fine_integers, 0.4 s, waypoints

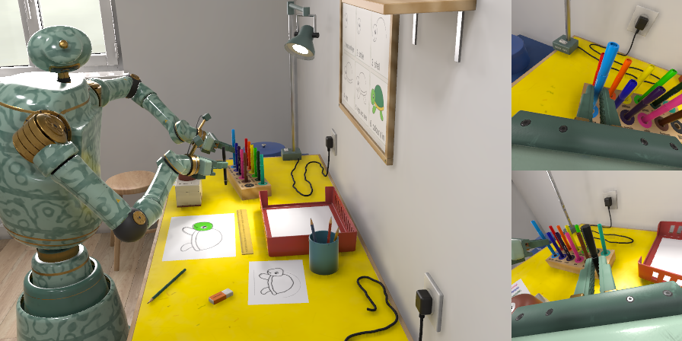R 537 134 159, 73 63 -26, 65 -76 0, 9. L 569 422 119, 88 20 -43, 22 -98 0, 11. Base. Camera 578 -1602 769, 4 94 -35, 100 -6 -4
53657,13372,15858,-20690,-7649,-15808,911,56876,42226,11883,-25462,-2749,-16048,1121,0,0,0

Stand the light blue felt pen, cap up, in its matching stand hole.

53625,13369,15886,-20685,-7651,-15814,21,56870,42191,11530,-25463,-2750,-16061,21,-4,-1,1
